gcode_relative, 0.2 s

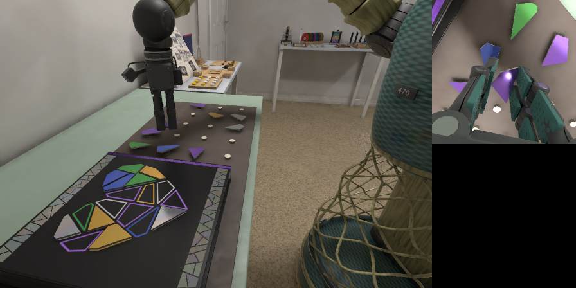R 788 -92 865, -1 0 -100, 6 -100 0, 28. Camera 743 477 1110, -13 -86 -50, -99 15 0

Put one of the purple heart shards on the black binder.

G91 G1 X19.2 Y52.7 Z3.2 A-0.4 B-0.3 C1.4 S24.4
